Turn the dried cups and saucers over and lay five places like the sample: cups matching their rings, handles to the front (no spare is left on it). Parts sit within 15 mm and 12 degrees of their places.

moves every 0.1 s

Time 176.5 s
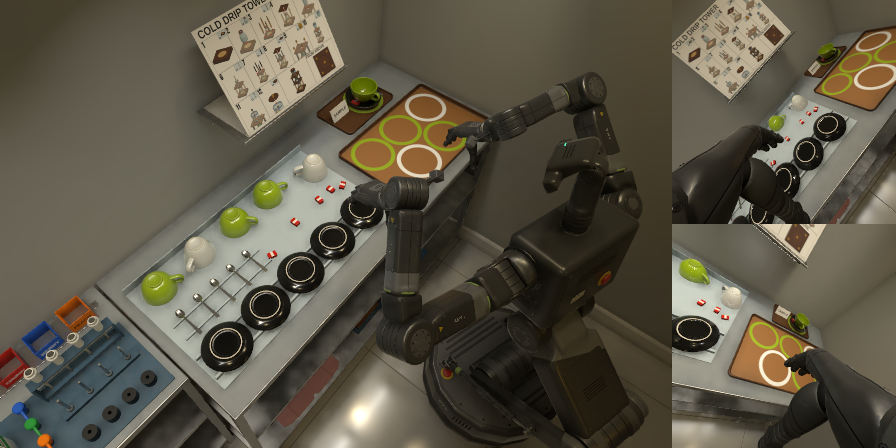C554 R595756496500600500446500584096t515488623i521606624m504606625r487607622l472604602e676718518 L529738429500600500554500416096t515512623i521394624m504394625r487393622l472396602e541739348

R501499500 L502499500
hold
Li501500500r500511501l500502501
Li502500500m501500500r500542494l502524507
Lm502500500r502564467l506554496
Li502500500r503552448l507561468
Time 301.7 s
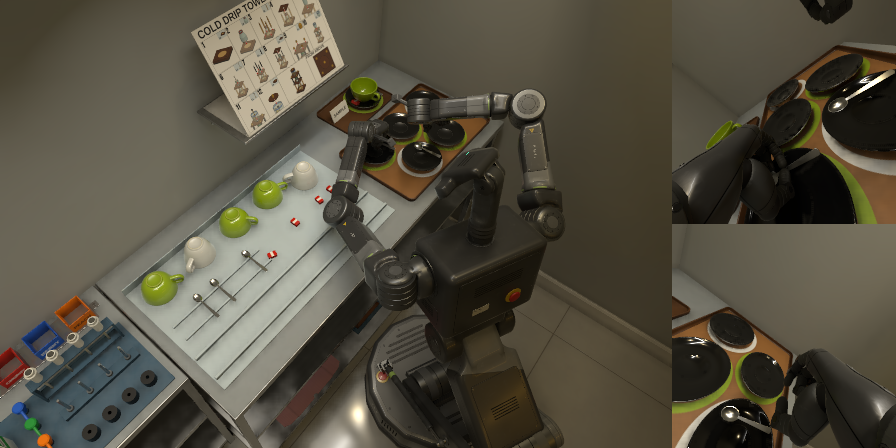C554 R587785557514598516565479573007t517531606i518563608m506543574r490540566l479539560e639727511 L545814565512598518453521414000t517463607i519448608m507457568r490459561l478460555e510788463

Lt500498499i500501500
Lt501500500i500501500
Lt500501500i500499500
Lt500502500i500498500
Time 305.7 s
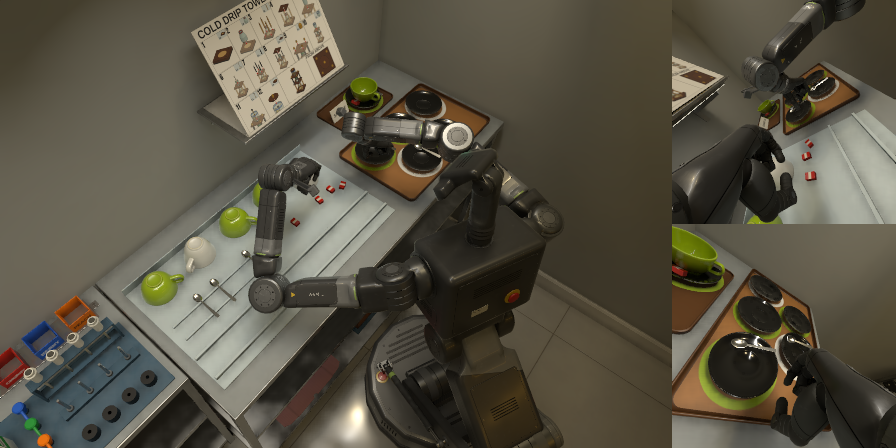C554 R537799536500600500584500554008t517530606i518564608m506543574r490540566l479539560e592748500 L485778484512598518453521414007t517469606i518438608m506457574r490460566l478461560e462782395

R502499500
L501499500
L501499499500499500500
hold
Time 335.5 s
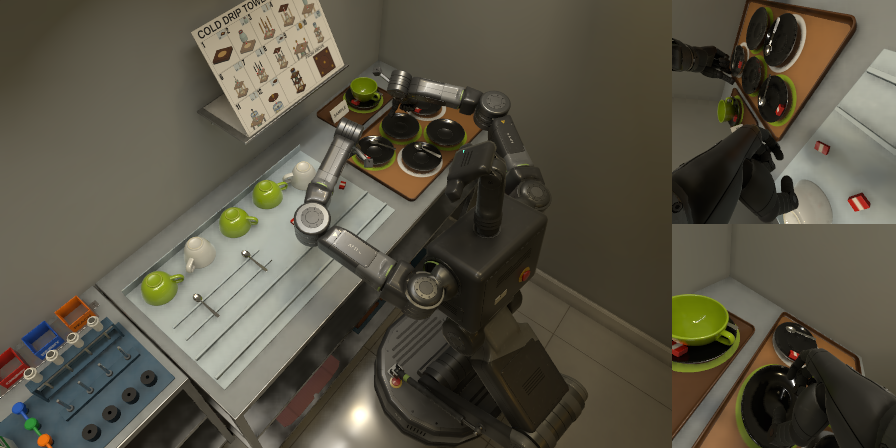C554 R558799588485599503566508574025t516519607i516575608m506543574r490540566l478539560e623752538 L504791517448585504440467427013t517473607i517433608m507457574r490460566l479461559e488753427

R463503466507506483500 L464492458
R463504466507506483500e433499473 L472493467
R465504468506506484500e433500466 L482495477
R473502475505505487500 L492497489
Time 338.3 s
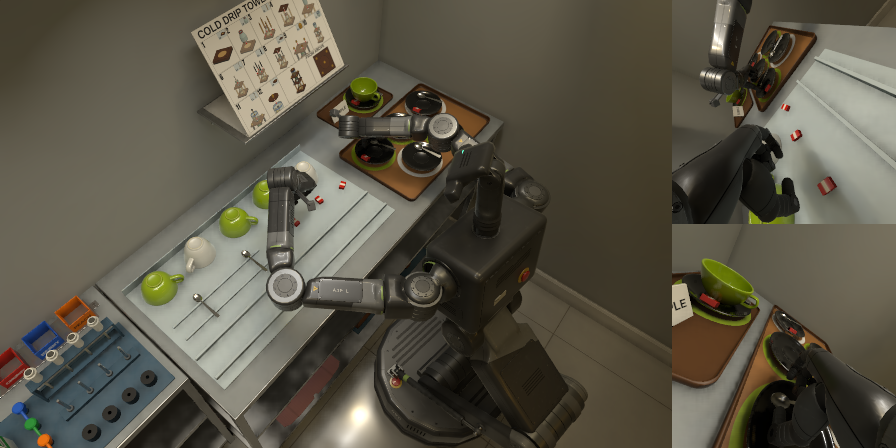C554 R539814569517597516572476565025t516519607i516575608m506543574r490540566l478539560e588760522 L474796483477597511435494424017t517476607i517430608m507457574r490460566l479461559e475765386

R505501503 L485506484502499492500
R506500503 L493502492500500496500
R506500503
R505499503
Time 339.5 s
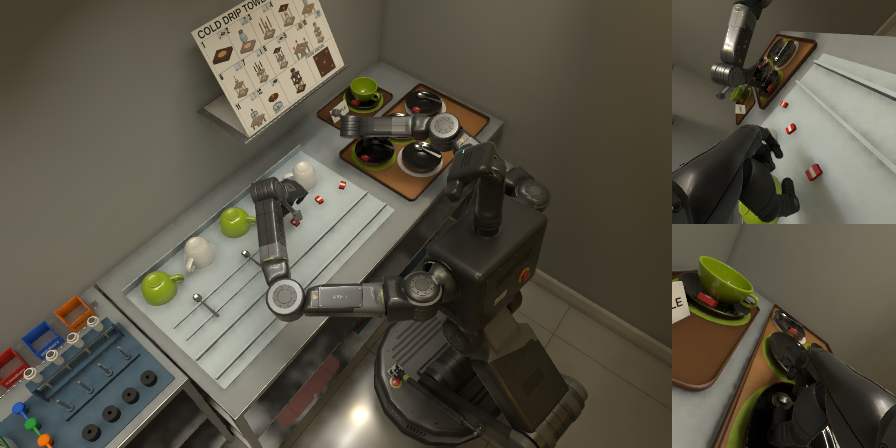C554 R540814570517597516572476565025t516519607i516575608m506543574r490540566l478539560e588759522 L470798478485598513435500424017t517476607i517430608m507457574r490460566l479461559e475767382

R498499497
R499495497
R501489498
R501482498
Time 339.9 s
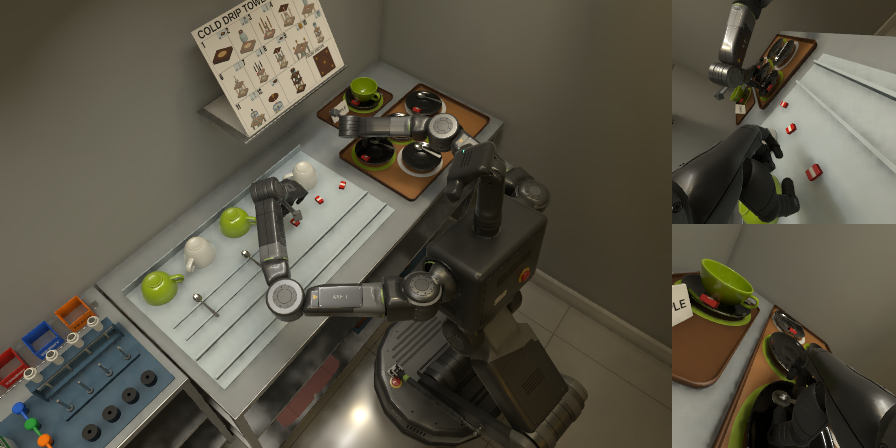C554 R539812569517597516572476565025t516519607i516575608m506543574r490540566l478539560e588759521 L470798478485598513435500424017t517476607i517430608m507457574r490460566l479461559e475767383

R501477499
R501471499
R502469499
R502474499
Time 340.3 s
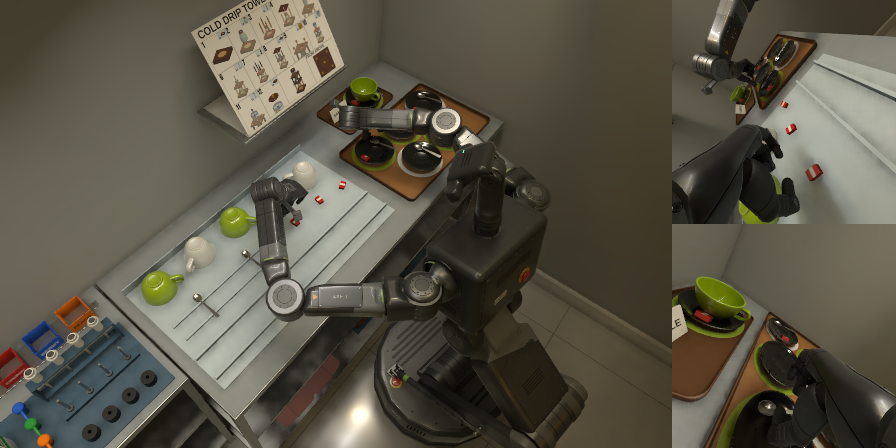C554 R539801569517597516573476565025t516519607i516575608m506543574r490540566l478539560e588753521 L470798478485598513435500424017t517476607i517430608m507457574r490460566l479461559e475767383

R502482500
R502491500
hold
hold
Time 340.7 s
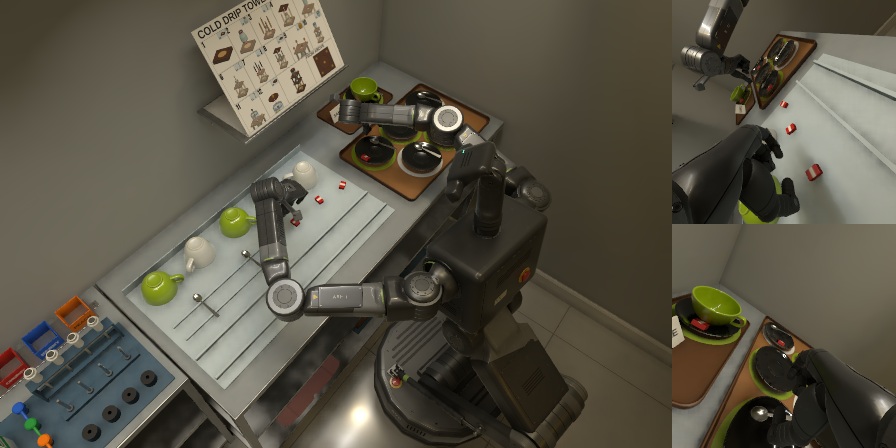C554 R539797569517597516572476565025t516519607i516575608m506543574r490540566l478539560e588750521 L470798478485598513435500424017t517476607i517430608m507457574r490460566l479461559e475767383

R491494483496497503500t500503500i500497500 L501513500
R481489467492493507500t501508500i501492500e499486496 L501528500501499500500
R476487459491492508500i500496500e498480492 L500535500
R477489460492493508500t500501499i500499499m501500498r500500498l501501499e495482491 L500531499
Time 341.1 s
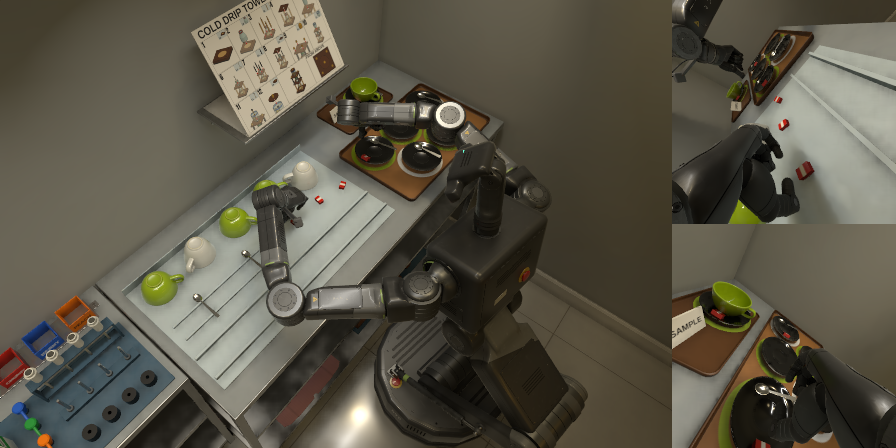C554 R533794557509599509569487572016t517525607i517569608m506543574r490540566l478539560e588745519 L470808478485598513435500424017t517476607i517430608m507457574r490460566l479461559e475771381

R477493460493494507500t500496500i500498500m501500500r499500500l501500500e493489490 L501523500500499500500
R477498461494495506500t500501500i500495500r500500501e488492487 L502515500t500497500i500503500
R476503460496497504500m500500501r500500501e482497482 L501508501t500495500i500505500
R476507460497498502500i501496500e477510482 L501507500i500505500
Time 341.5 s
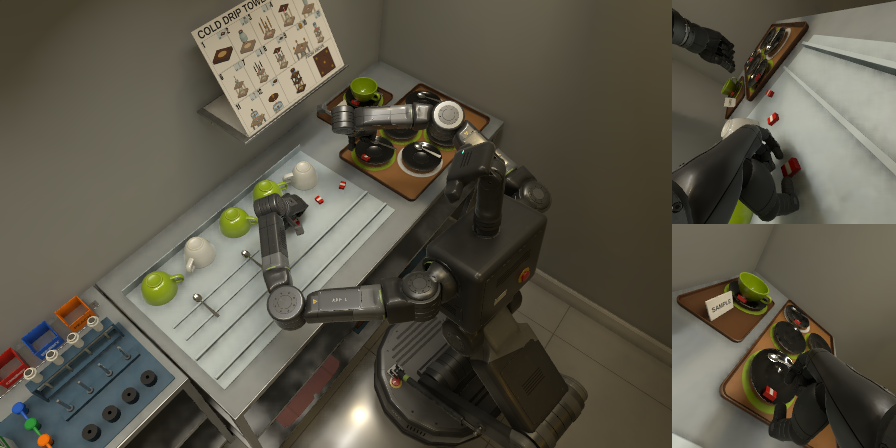C554 R522793540501600501564498577014t517525607i517566608m507543574r490540566l479539560e584741514 L470816478485598513436500423014t517473607i517433608m507457574r490460566l479461559e475774381

R476511459t500504500e476523483 L501504500i500506500
R477513462t501503500e476523480 Lt500498500i501506500
R483510470t501503500i500499500 Li501506500
R489506479t500500499i500498499r500500499 Lt501498500i501506500
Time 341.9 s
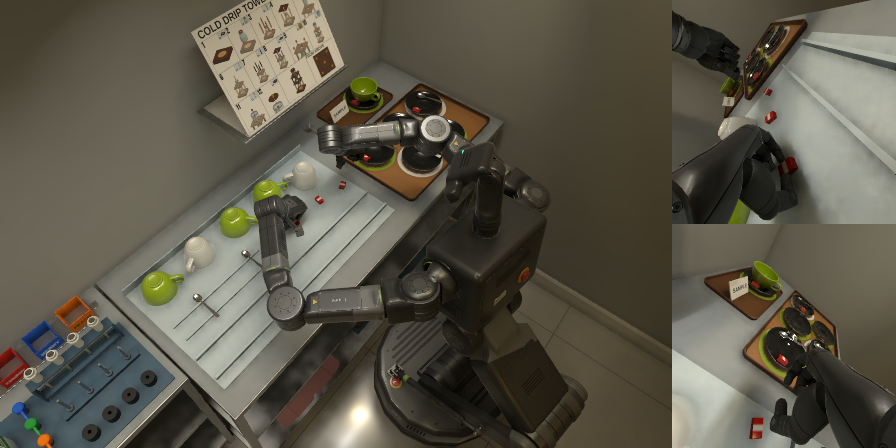C554 R512798524501600500563500578010t518529607i518564608m506543574r490540566l479539560e575748506 L469817479485598513436501423007t517470607i518439609m507457574r490460566l479461559e475775381

R496502490t500500499i500497499m500500497r500500497l500500498 Lt500501499i500501499
Rt500499500i499500500m500501500r500500499l500501500 Lt500499498i500502498m500500498r500499498l500500498
Rt500502500i500499500m500500499r500500499l500500499 Li500501498m500500497r500500497
Ri500502501m500500502r500500502l500500501 Lt500496499i500503499m500500497l500500497
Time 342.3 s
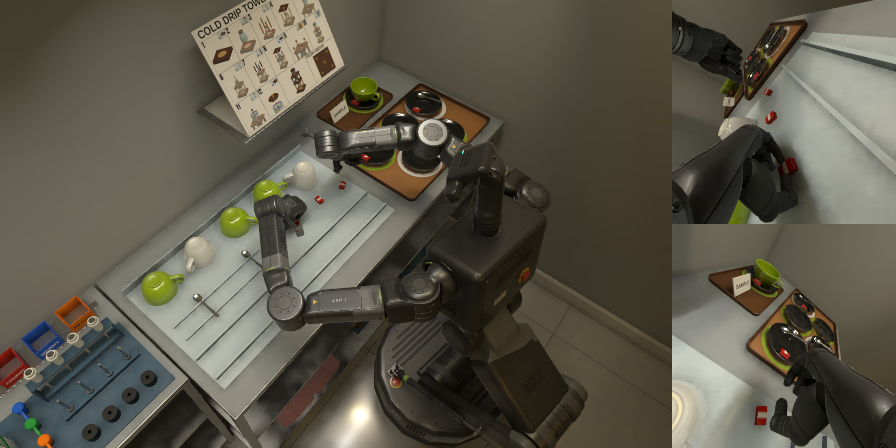C554 R511799522501600500563500577009t517529606i518563607m507544573r490540565l479539559e574749504 L470817479485598513436500423007t517471606i518441608m507457572r490460564l479461558e475775381

L501494499m500500497r500500497
Rr500500501 L501488499r500499498l500499498
L501480500i501504498m500500498
L502474500t500499499r500499499
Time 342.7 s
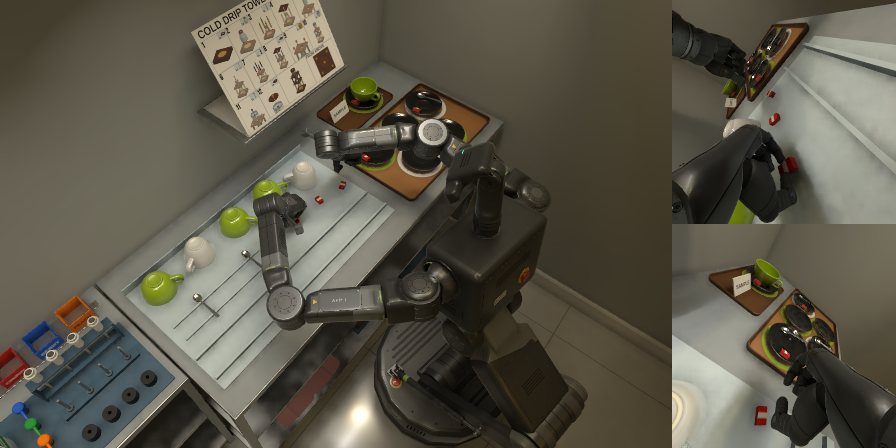C554 R511799522501600499563500578008t517531606i518564608m507543574r490540566l479539559e574749504 L469813478485598513436500423006t518469607i518440609m507457569r490459561l478460556e475774381

L502468500
L502466500e499485504
L501472500
L501481500
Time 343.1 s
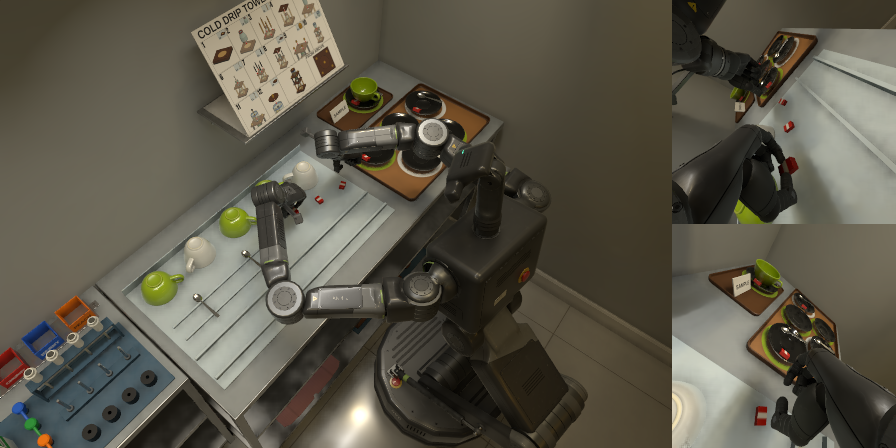C554 R511799522501600499563500577008t517531606i518564608m507543574r490540566l479539559e574749504 L470801478485598513436500423006t518469607i518440608m507457568r490459561l478460555e475768382

L501490500
hold
hold
hold
B500502500
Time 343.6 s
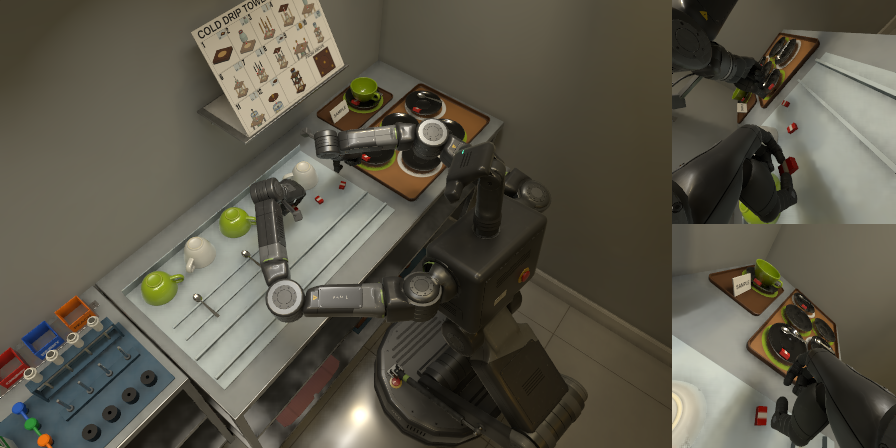C554 R511799522501600499563500578008t517531606i518564608m507543574r490540566l479539559e574749504 L469798478485598513436500423006t518469607i518440608m507457568r490459561l478460555e475767382

B499507500
B498515500
B496524500
B495532501
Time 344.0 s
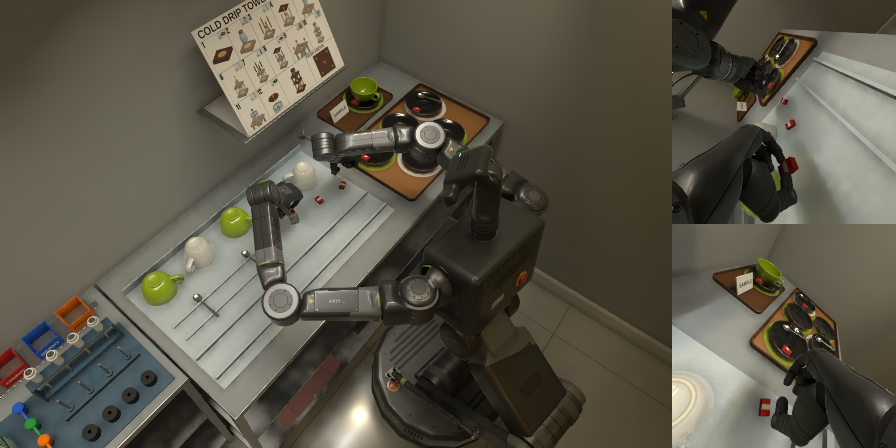C554 R508799518500600499563500577008t517531606i518564608m507543574r490540566l479539559e570749500 L466798474485598513436500423006t518469607i518440608m507457568r490459561l478460555e471767378

B494539501
B494544501
B493550500
B492555500
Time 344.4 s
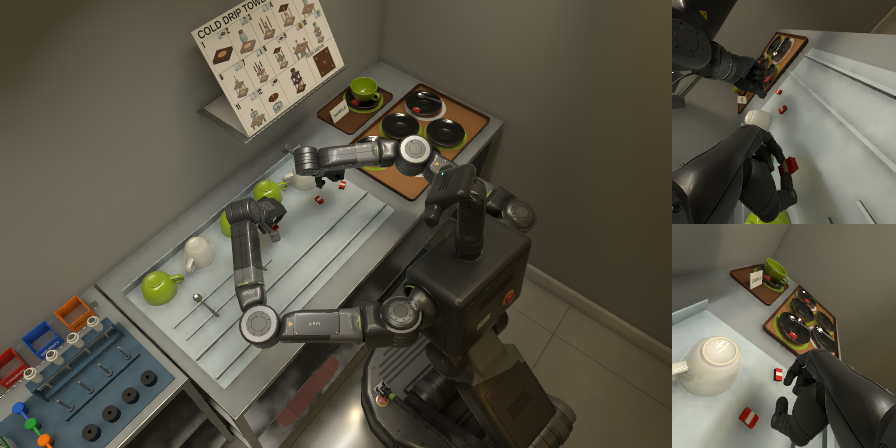C554 R495799503501600499563500578008t517531606i518564608m507543574r490540566l479539559e557749485 L453798459485598513436500423006t518469607i518440608m507457568r490459561l478460555e459767363

B491559500
B491561501
B491563501
B491563501
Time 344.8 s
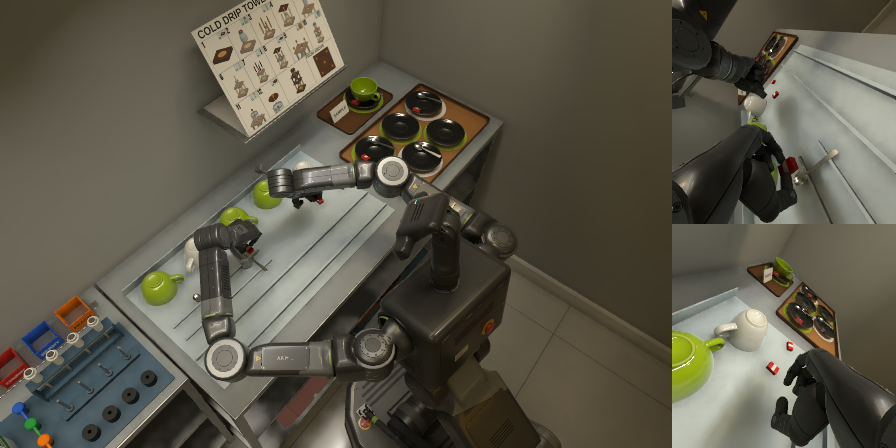C554 R477799482501600500563500578008t517531606i518564608m507543574r490540566l479539559e540749464 L436798438485598513436501423006t518469607i518440608m507457568r490459561l478460555e442767342

B491562501
B491561501
B492558500
B492555500
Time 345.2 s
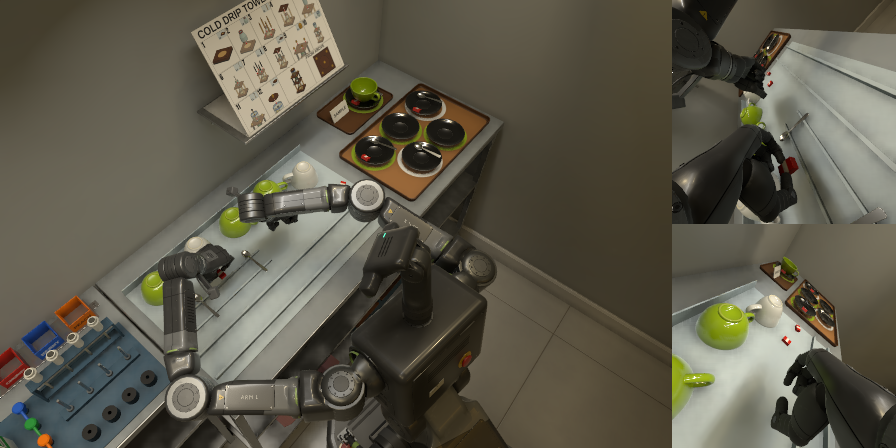C554 R460799461501600500563500578008t517531606i518564608m507543574r490540566l479539559e523749444 L419798417485598513437501423006t518469607i518440608m507457568r490459561l478460555e425767321

B493550501
L503498501500500501500 B493546501
B494539501
B495532500
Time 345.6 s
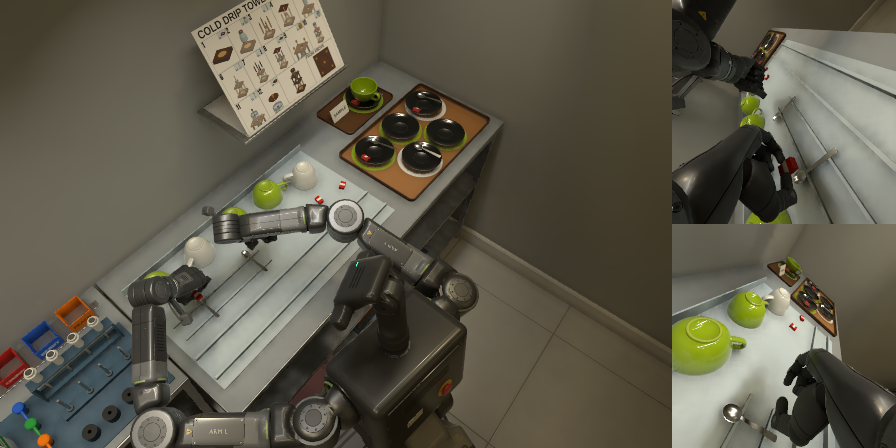C554 R447799445501600500563500578008t517531606i518564608m507543574r490540566l479539559e510749428 L406799401485598513437500423006t518469607i518440608m507457568r490459561l478460555e412767305

B497525500
L502499501 B498517500
B499509500
hold
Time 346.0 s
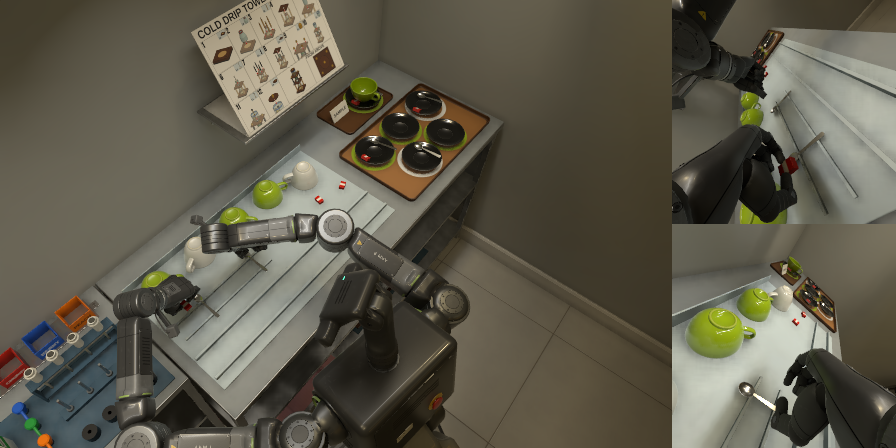C554 R442799439501600500563500578008t517531606i518564608m507543574r490540566l479539559e505749422 L400799395485598513437500423006t518469607i518440608m507457568r490459561l478460555e407767299

hold
hold
hold
hold
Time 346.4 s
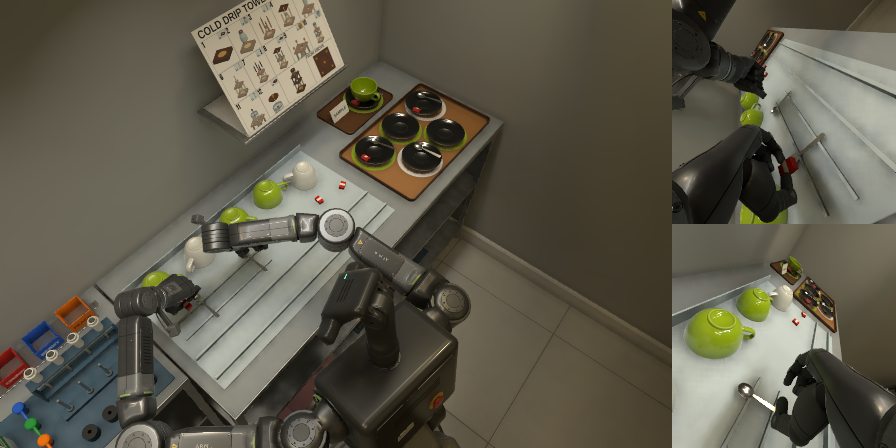C554 R442799439501600499563500578008t517531606i518564608m507543574r490540566l479539559e505749422 L401798395484598513437500423006t518469607i518440608m507457568r490459561l478460555e407767299

hold
hold
hold
hold
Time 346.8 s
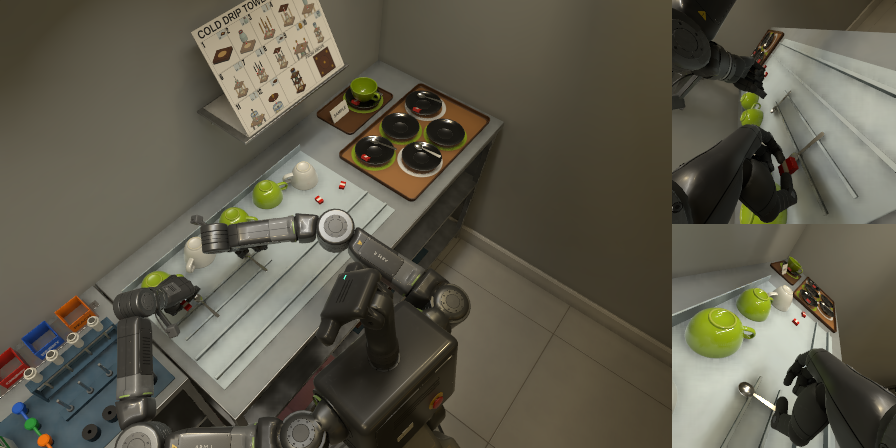C554 R442799439501600499563500578008t517531606i518564608m507543574r490540566l479539559e505749422 L401799395484598513437500423006t518469607i518440608m507457568r490459561l478460555e407767299

R502499500 L502498500
R502505501 L502490500
R501519502500501500500 L502473500
R501531502500502501500 L501463500
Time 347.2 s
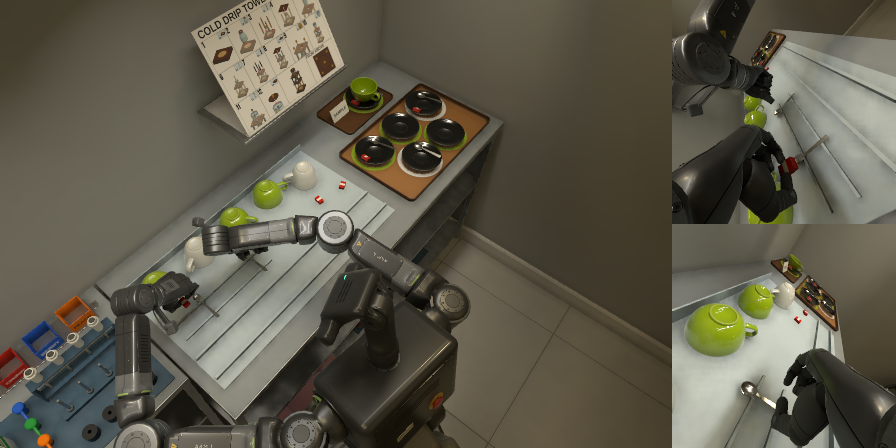C554 R442804440501600499563500577008t517531606i518564608m507543574r490540566l479539559e504751422 L401792395484598513437500423006t518469607i518440608m507457568r490459561l478460555e407766300

R501534502500502501500 L501468500
R501528502 L502480500
R501519501 L502491500
R501512500t500505500i500495500
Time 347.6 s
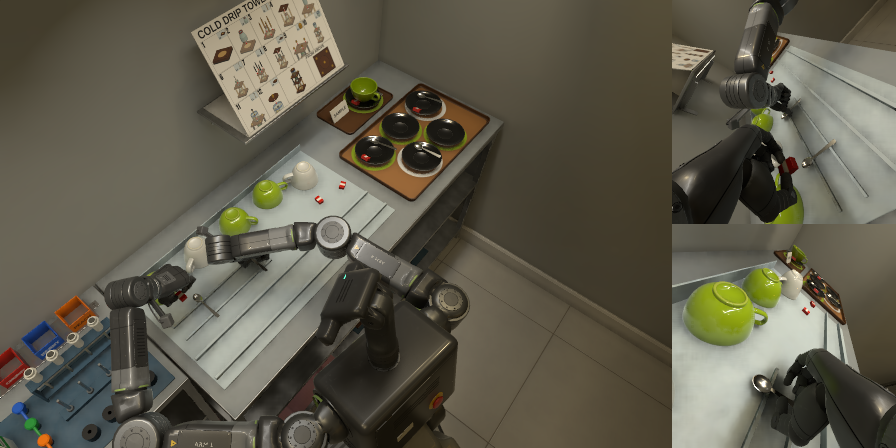C554 R441815440500600500564500577008t517531606i518564608m507543574r490540566l479539559e504757423 L401785395484598513437500423006t518469607i518440608m507457568r490459561l478460555e407763302

R501509500
R502506499i500495500
R502502499i501495500
Ri501495500
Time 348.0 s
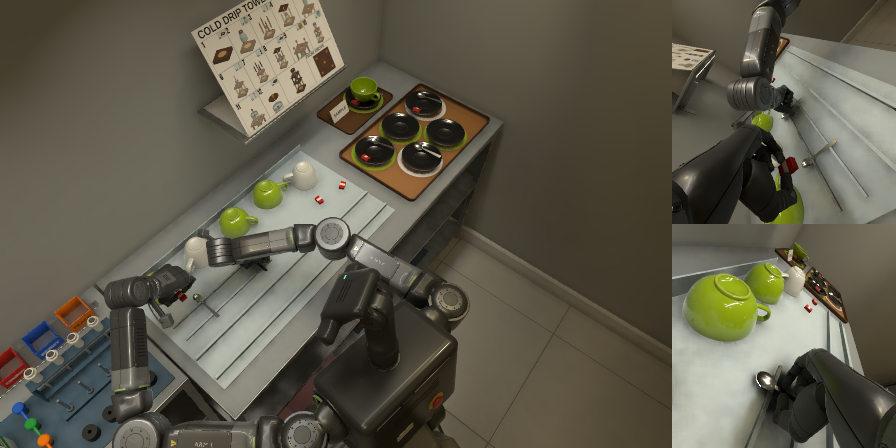C554 R441818440500600500564500576000t517536606i519557608m507543574r490540566l479539559e504759423 L401785395484598513437500423006t518469607i518440608m507457568r490459561l478460555e407762302

Rt500501500i501495500
Rt500502501i500495500
Rt500503501i500499500
Rt500500499i500498499m500500499r500500499
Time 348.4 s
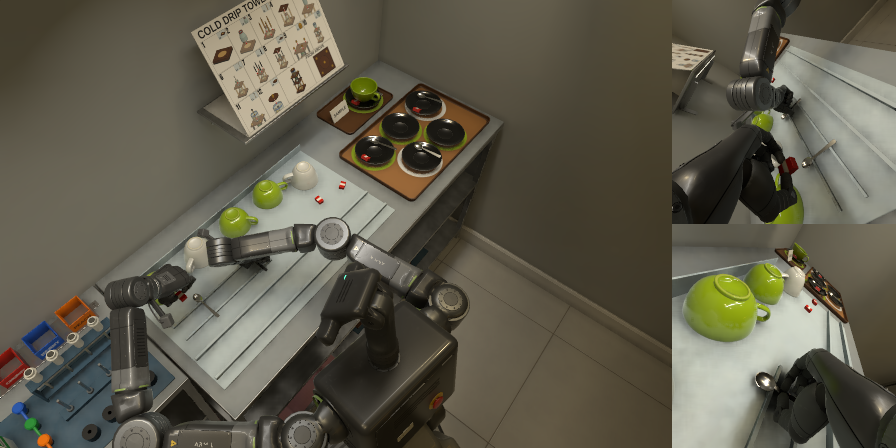C554 R441817440500600500564500577000t517537607i519554609m507543574r490540566l479539559e503759423 L401785395484598513437500423006t518469607i518440608m507457568r490459561l478460555e407763302

Rt500500498i500498498m500500497r500500497l500500498
R502497500t501502498i501496498
R502491500m500500497r500500497l501500497
R502483500m500500497r500501498l501501498
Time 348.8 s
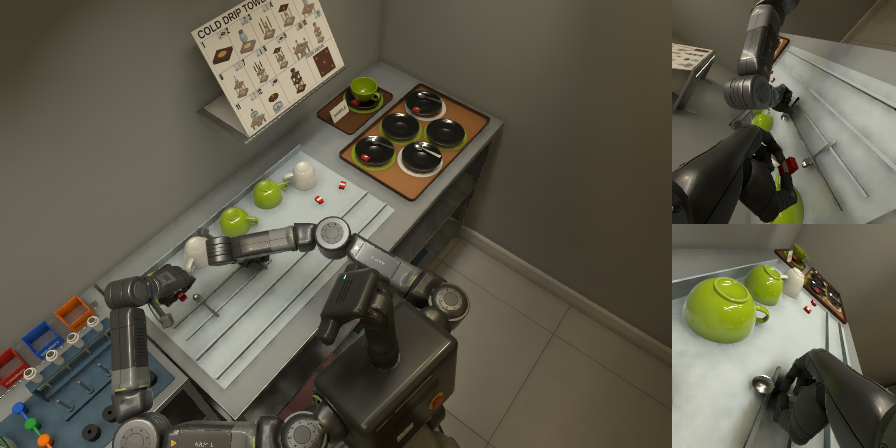C554 R441815440500600500564500577000t518536606i520552607m507543571r490540563l479539557e504758423 L401785395484598513437500423006t518469607i518440608m507457568r490459561l478460555e407763302

R501474500t500503499i500499500r500501498
R501466500m500500498l500501499
R502460500l500500499
R502458500
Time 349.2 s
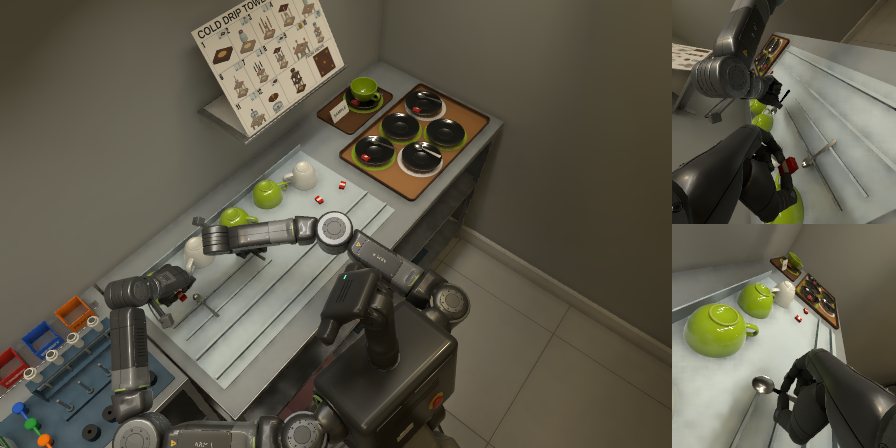C554 R441801440500600500564500577000t517537606i519552608m507544569r490541561l479540555e504751422 L401785395484598513437500423006t518469607i518440608m507457568r490459561l478460555e407763302

R502455500500501500500
R502458499e498476486
R502467499e499478486
R502480500e498486489
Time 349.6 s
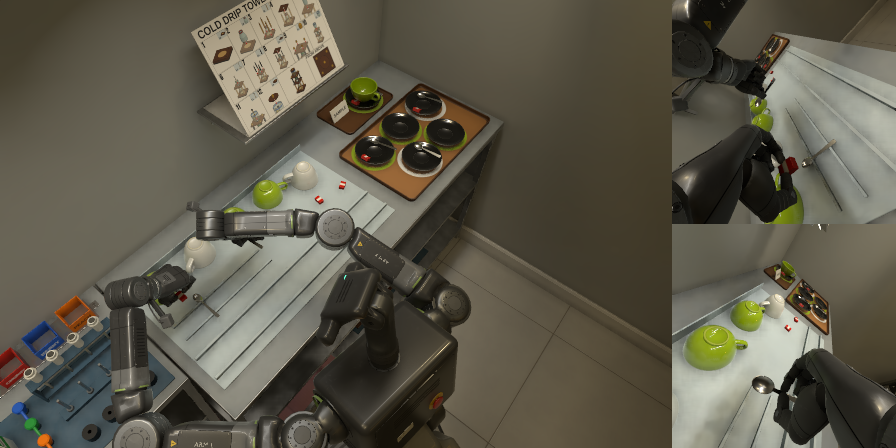C554 R441786440500600500565500576000t517537606i519552608m507544569r490541561l479540555e504741418 L401785395484598513437500423006t518469607i518440608m507457568r490459561l478460555e407763302

R502491500e498496494
hold
hold
hold
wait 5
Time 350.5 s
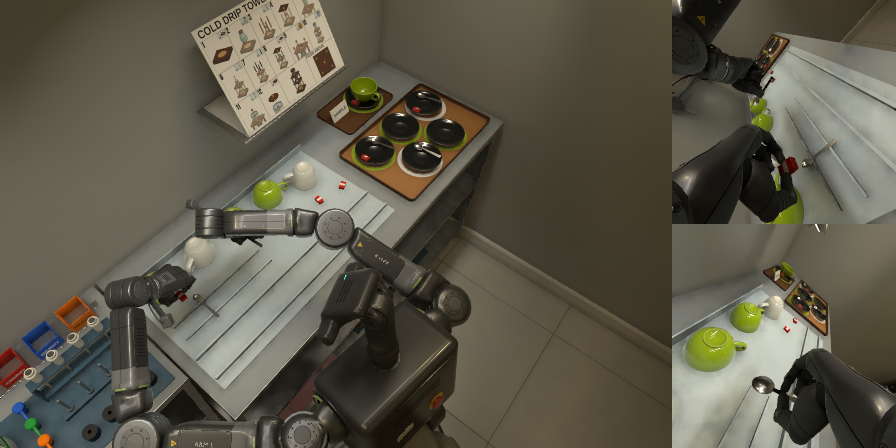C554 R441785440500600500565500576000t517537606i519552608m507544569r490541561l479540555e504740417 L401785395484598513437500423006t518469607i518440608m507457568r490459561l478460555e407762302

R516502516502498499500 L502498500
R530505532503495498500e529500538
R538506541503494498500e536496541
R536506539503495498500e533488528
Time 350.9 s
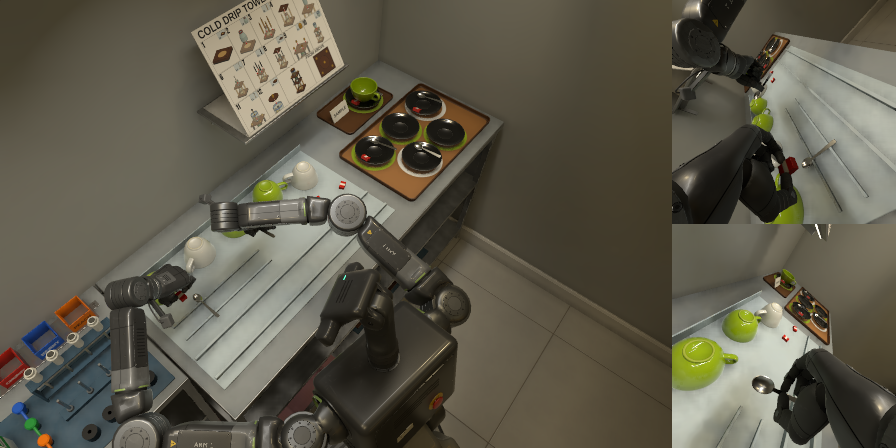C554 R451787452502600503561496580000t517537606i519552608m507543569r490541561l479540555e514739429 L401785396484598513437500423006t518469607i518440608m507457568r490459561l478460555e407762302

R535505538504495498500e531483521
R535505537503495498500e531490521
R536507539503495498500e534496522
R536505540504494498500 L501498501
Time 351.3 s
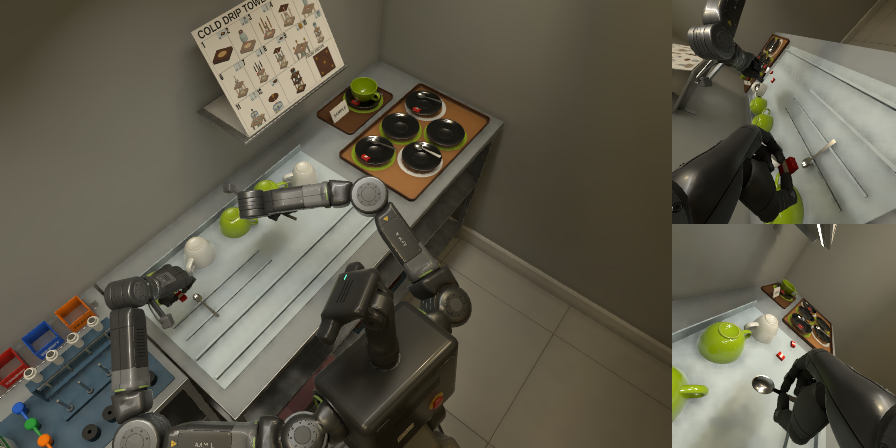C554 R465790468504600508554491583000t517537606i519552608m507543569r490541561l479540555e528733439 L401785395484598513437500423006t518469607i518440608m507457568r490459561l478460555e407762302

R537507539504494497500
R535506538503495498500
R535506538503495498500
R535505538504495498500
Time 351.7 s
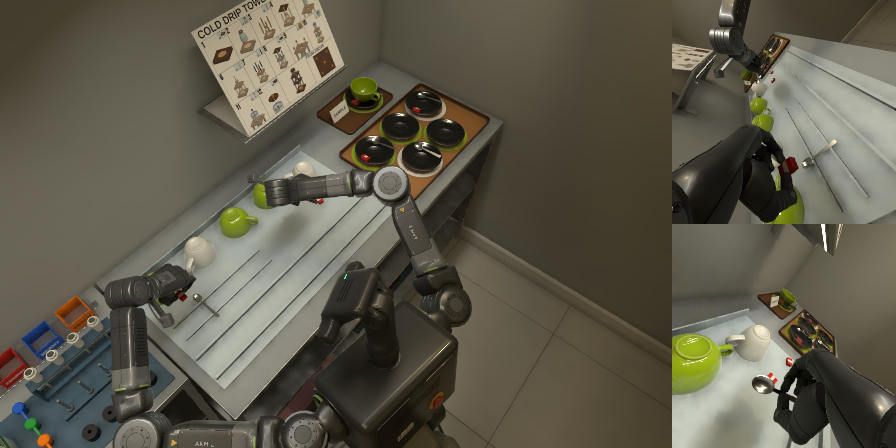C554 R479793485507599513547485587000t517537606i519552608m507543569r490541561l479540555e542734447 L401785396484598513437500423006t518469607i518440608m507457568r490459561l478460555e407763302

R536506538504495498500
R535506537504495498500
R528505530503496498500
R518502519502497499500
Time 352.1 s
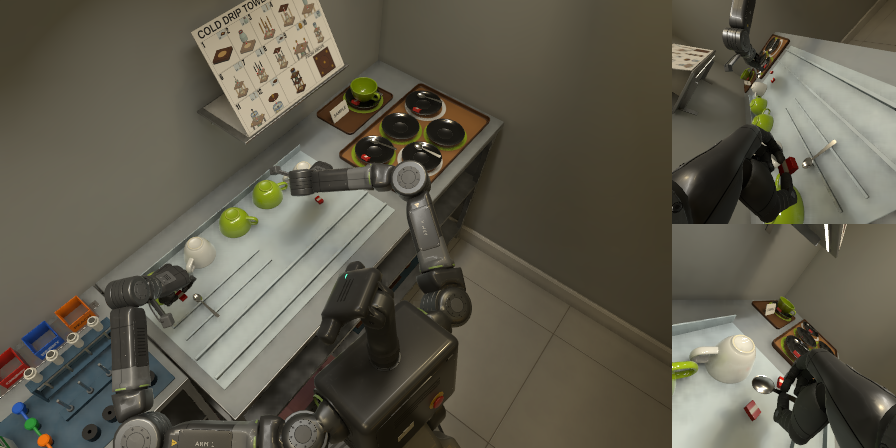C554 R493796501508598519540479589000t517537606i519552608m507543569r490541561l479540555e554735451 L401785396484598513437500423006t518469607i518440608m507457568r490459561l478460555e407763302

R509500508
R503499502
hold
hold
hold
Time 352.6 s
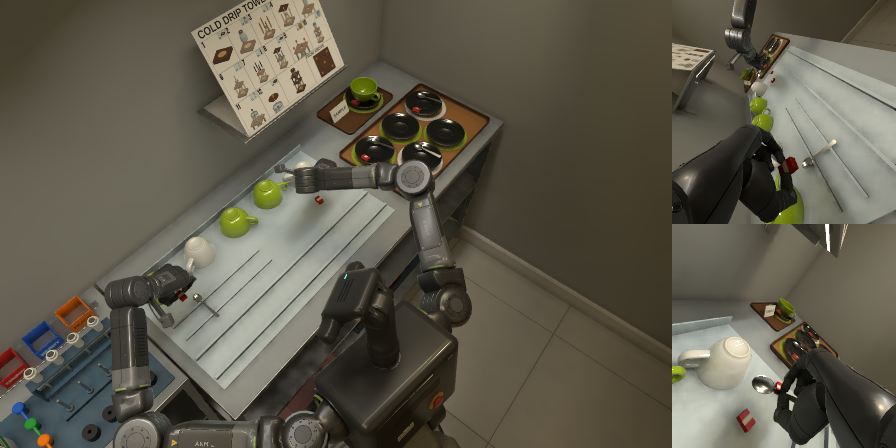C554 R495796503508598520539478589000t517537606i519552608m507543569r490541561l479540555e556736452 L401785396484598513437500423006t518469607i518440608m507457568r490459561l478460555e407763302

hold
hold
R500499499
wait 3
B501498499
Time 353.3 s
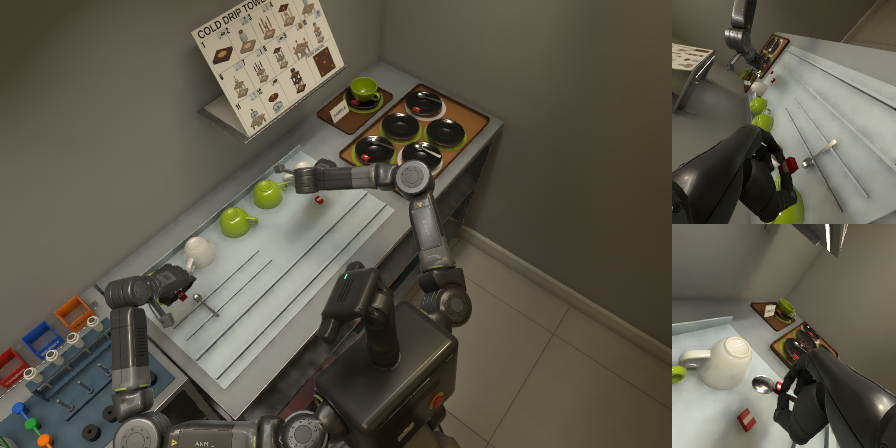C554 R494796503508598520539478589000t517537606i519552608m507543569r490541561l479540555e556736452 L401785396484598513437500423006t518469607i518440608m507457568r490459561l478460555e407763302

B503491496
B505482492
B508472488
B511463483
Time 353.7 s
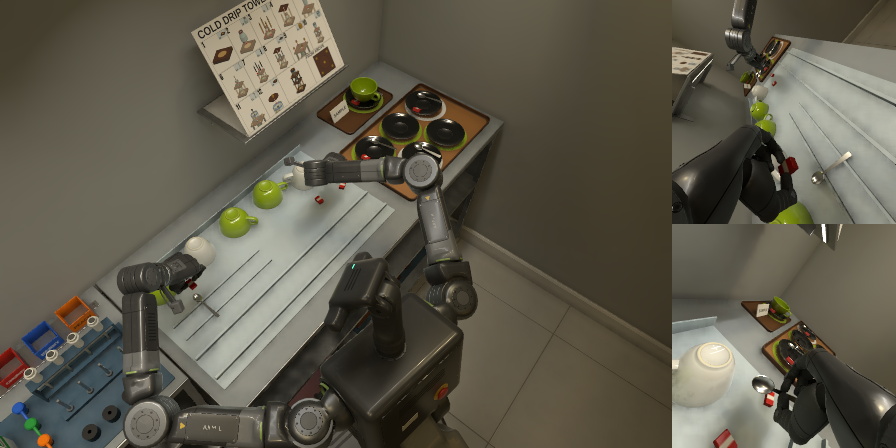C554 R504796512509598520541478588000t517537606i519552608m507543569r490541561l479540555e562736458 L408785407485598514435500424006t518469607i518440608m507457568r490459561l478460555e410763311

B513455480
B515448477
B516443475
B517439472
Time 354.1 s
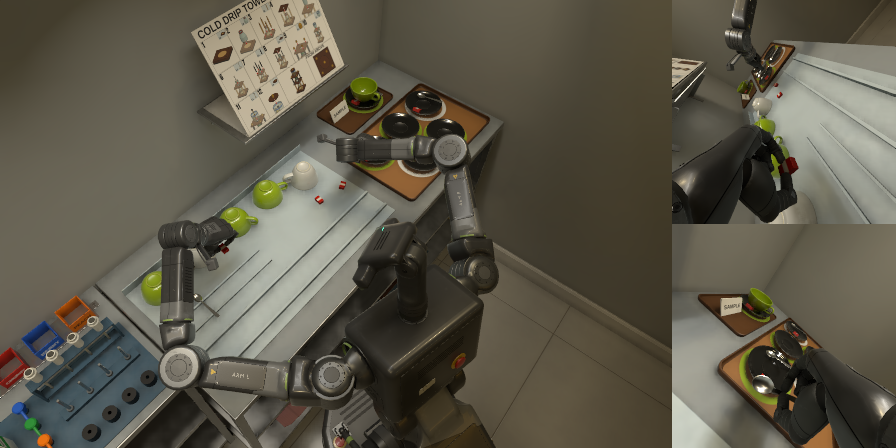C554 R530796535511598519548478585000t517537606i519552608m507543569r490541561l479540555e583736475 L427785437486598514429500429006t518469607i518440608m507457568r490459561l478460555e421762339

B518436471
R501498499 B519434470
B518434470
B518435471
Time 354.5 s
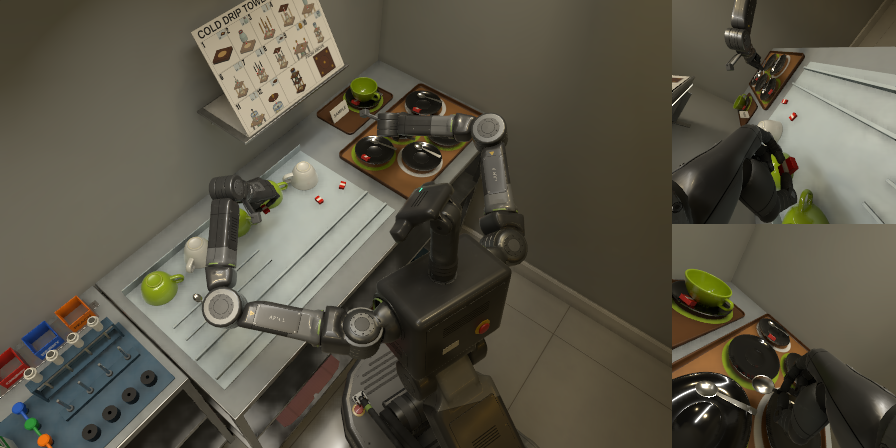C554 R565796560512598518555478580000t517537606i519552608m507543569r490541561l479540555e612736495 L453785472487598516423500436006t518469607i518440608m507457568r490459561l478460555e439763374

B517438472
B516443474
B515448477
B513454480
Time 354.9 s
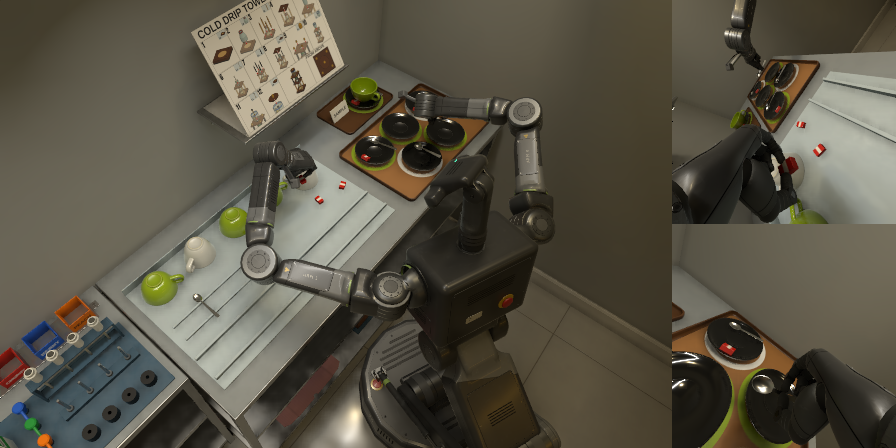C554 R597796579513598517561479576000t517537606i519552608m507543569r490541561l479540555e640735511 L479785499488598516419500442006t518469607i518440608m507457568r490459561l478460555e457762404

B511463483
B509471486
B506481491
B503490495
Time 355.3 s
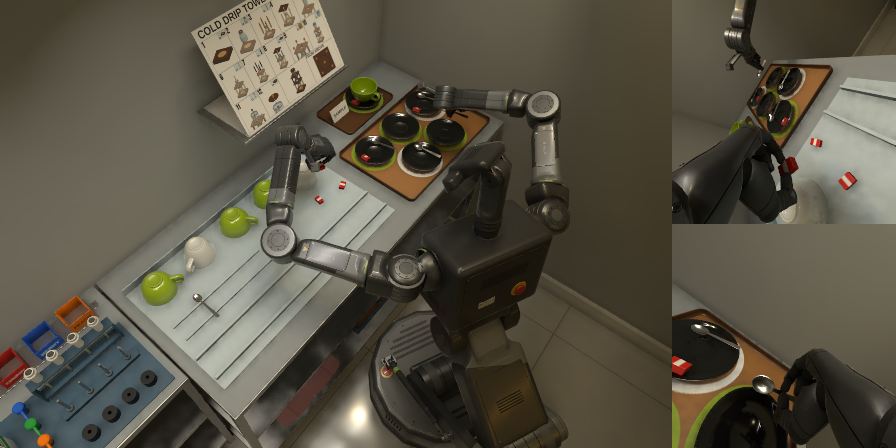C554 R612796587514598516564479574000t517537606i519552608m507543569r490541561l479540555e655735519 L492785512489598517417500445006t518469607i518440608m507457568r490459561l478460555e468763420

R499498498500500499500
R499498498
hold
hold
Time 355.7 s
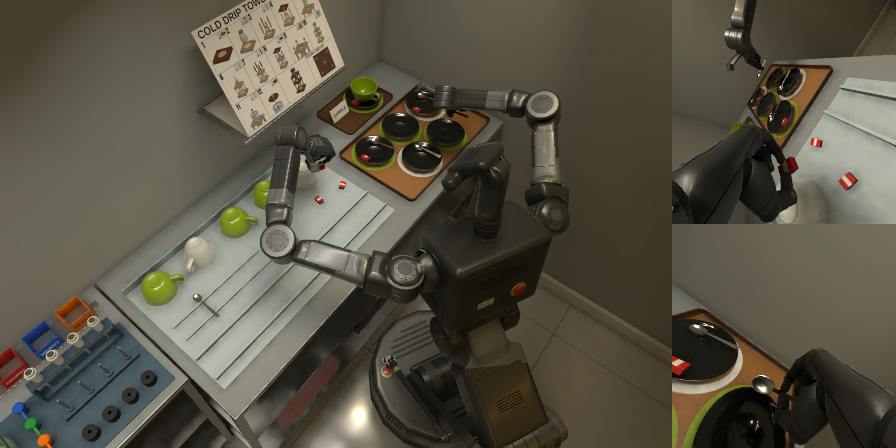C554 R612796586515598516564478574000t517537606i519552608m507543569r490541561l479540555e655736519 L491785511489598517417500445006t518469607i518440608m507457568r490459561l478460555e469763421

hold
hold
hold
hold
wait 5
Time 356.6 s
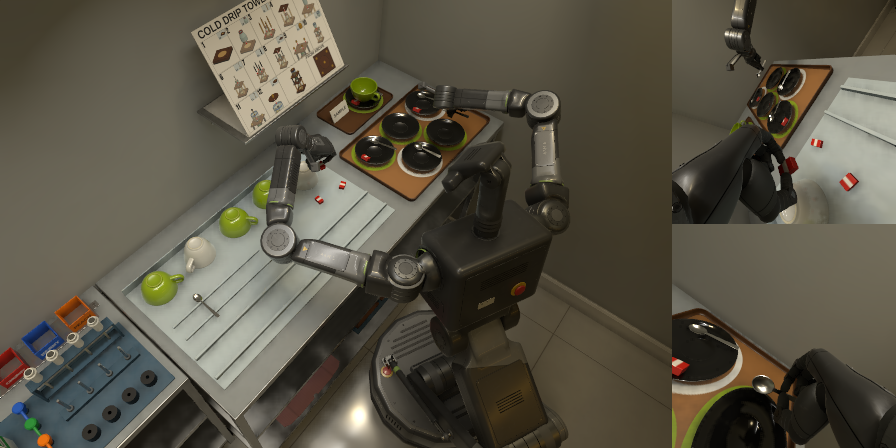C554 R612796587515598516564478574000t517537606i519552608m507543569r490541561l479540555e655736519 L491785512489598517416500445006t518469607i518440608m507457568r490459561l478460555e469763421

R501513501
R502527503
R502534504
R501530504e499524507
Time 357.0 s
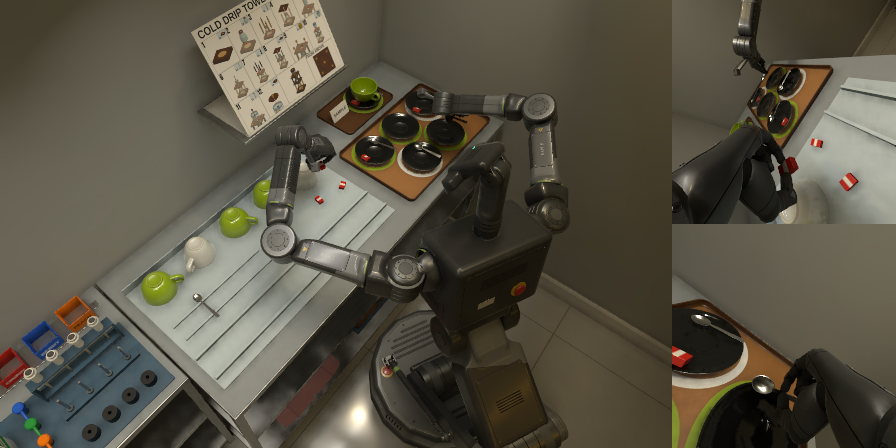C554 R613805588515598516564478574000t517537606i519552608m507544569r490541561l479540555e654740521 L491785512489598517417500445006t518469607i518440608m507457568r490459561l478460555e469763421

R501523502e500522506
R502515500
R501507500
R501505499
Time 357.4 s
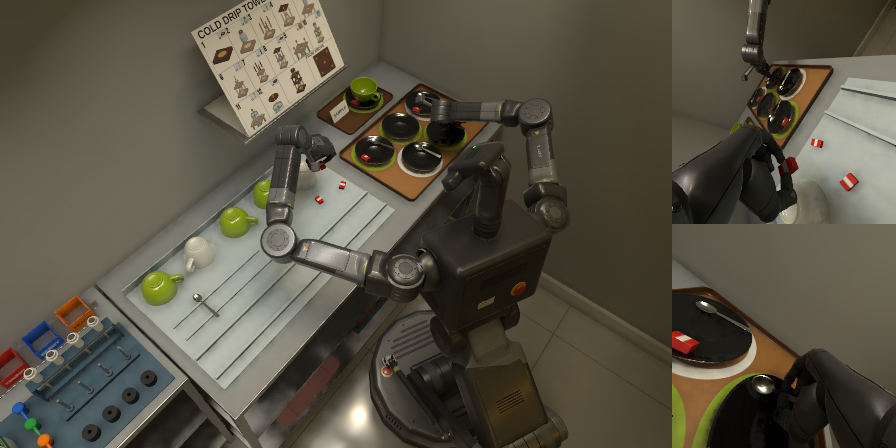C554 R613813589515598516564478574000t517537606i519552608m507544569r490541561l479540555e654746523 L491785512489598517416500445006t518469607i518440608m507457568r490459561l478460555e469763421

R501504499
R501504499 L504500501
L523502507498498503500
Ri500499500 L543504514496496505500
